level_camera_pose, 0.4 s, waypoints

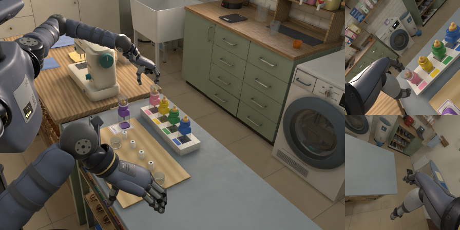R -63 608 516, 0 100 0, 100 0 6, 96, tips 15 -12 123, 21 106 124, 4 106 125, -13 107 122, -28 104 102. L -89 769 1378, 1 100 0, -95 1 -30, 60, tips 15 -11 124, 24 -85 126, 7 -86 128, -10 -40 66, -21 -39 60. Base. Camera 987, 2 57 82, 100 -4 0
R484652379500600500600500506096t500500500i500500500m500500500r500500500l500500500 L478692594501600500405501470060t500500500i500500500m500500500r500500500l500500500 B500500500

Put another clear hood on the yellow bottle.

L459693560500600500400500508060t500501500i500501500m499502497l500500499
